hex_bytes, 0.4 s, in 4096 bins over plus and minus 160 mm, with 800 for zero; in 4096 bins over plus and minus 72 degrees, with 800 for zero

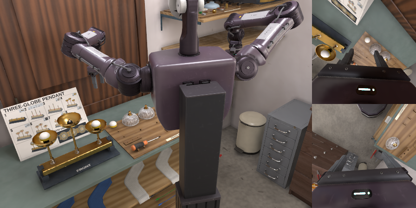R 413 569 1338, 4 100 -6, -94 6 33, 110. L -354 611 1343, 0 100 0, 35 1 94, 62. Base. Camera 933, -2 49 87, 100 4 0

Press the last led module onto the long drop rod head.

7FD7FA8028008008000007F98007FC8008008006EE7FD7FE7B2
